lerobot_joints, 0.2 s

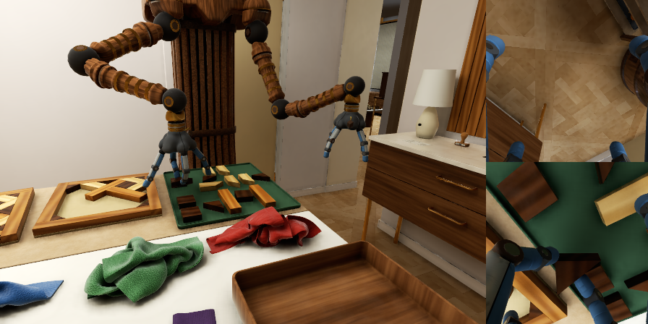R joints 65 71 -112 105 64 -74 41, 593 -337 78, 1 0 -100, 99 12 1, 36, tips 0 -28 178, 115 0 176, 0 28 178, -124 0 174. L joints 10 25 6 91 -2 -115 74, 680 392 117, 0 0 -100, 0 -100 0, 195, tips 0 110 179, 110 0 179, 0 -110 179, -110 0 179. Torso joints 464. Base. Camera 1557 -540 466, -85 41 -32, 43 90 1
{"right_j1.pos": 64.7, "right_j2.pos": 70.8, "right_j3.pos": -112.5, "right_j4.pos": 105.0, "right_j5.pos": 64.2, "right_j6.pos": -74.3, "right_j7.pos": 40.9, "right_grip.pos": 18, "right_thumb_x.pos": 0.0, "right_thumb_y.pos": -27.9, "right_thumb_z.pos": 178.2, "right_index_x.pos": 115.5, "right_index_y.pos": 0.0, "right_index_z.pos": 176.4, "right_middle_x.pos": 0.4, "right_middle_y.pos": 27.8, "right_middle_z.pos": 178.0, "right_ring_x.pos": -124.0, "right_ring_y.pos": 0.0, "right_ring_z.pos": 174.2, "left_j1.pos": 10.2, "left_j2.pos": 24.7, "left_j3.pos": 5.6, "left_j4.pos": 90.9, "left_j5.pos": -2.5, "left_j6.pos": -115.3, "left_j7.pos": 73.6, "left_grip.pos": 100, "left_thumb_x.pos": 0.0, "left_thumb_y.pos": 109.7, "left_thumb_z.pos": 178.8, "left_index_x.pos": 109.7, "left_index_y.pos": 0.0, "left_index_z.pos": 178.8, "left_middle_x.pos": 0.0, "left_middle_y.pos": -109.8, "left_middle_z.pos": 178.8, "left_ring_x.pos": -109.8, "left_ring_y.pos": 0.0, "left_ring_z.pos": 178.8, "t1.pos": 463.8, "forward.pos": 0.0, "left.pos": 0.0, "turn_left.pos": 0.0}

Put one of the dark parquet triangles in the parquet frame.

{"right_j1.pos": 66.7, "right_j2.pos": 74.3, "right_j3.pos": -115.4, "right_j4.pos": 105.8, "right_j5.pos": 66.6, "right_j6.pos": -71.2, "right_j7.pos": 23.8, "right_grip.pos": 11, "right_thumb_x.pos": 0.0, "right_thumb_y.pos": -16.6, "right_thumb_z.pos": 173.4, "right_index_x.pos": 115.4, "right_index_y.pos": 0.0, "right_index_z.pos": 176.4, "right_middle_x.pos": 0.1, "right_middle_y.pos": 12.0, "right_middle_z.pos": 170.9, "right_ring_x.pos": -129.0, "right_ring_y.pos": 0.0, "right_ring_z.pos": 170.8, "left_j1.pos": 10.2, "left_j2.pos": 24.8, "left_j3.pos": 5.6, "left_j4.pos": 91.0, "left_j5.pos": -2.5, "left_j6.pos": -115.5, "left_j7.pos": 73.6, "left_grip.pos": 100, "left_thumb_x.pos": 0.0, "left_thumb_y.pos": 109.7, "left_thumb_z.pos": 178.8, "left_index_x.pos": 109.7, "left_index_y.pos": 0.0, "left_index_z.pos": 178.8, "left_middle_x.pos": 0.0, "left_middle_y.pos": -109.8, "left_middle_z.pos": 178.8, "left_ring_x.pos": -109.8, "left_ring_y.pos": 0.0, "left_ring_z.pos": 178.8, "t1.pos": 462.6, "forward.pos": 0.0, "left.pos": 0.1, "turn_left.pos": 0.0}
